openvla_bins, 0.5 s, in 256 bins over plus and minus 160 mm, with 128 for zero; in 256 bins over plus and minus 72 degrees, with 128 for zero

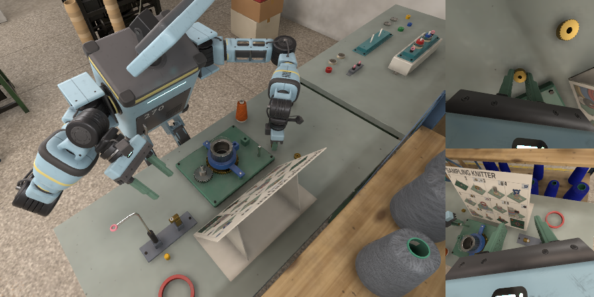R -155 87 672, 68 64 37, -39 74 -55, 60. L 215 -15 1129, 4 62 79, -9 79 -61, 25. Base. Camera 1750, -4 -62 -78

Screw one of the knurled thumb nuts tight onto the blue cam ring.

128 128 128 128 128 128 139 127 114 110 128 128 128 0 128 128 128
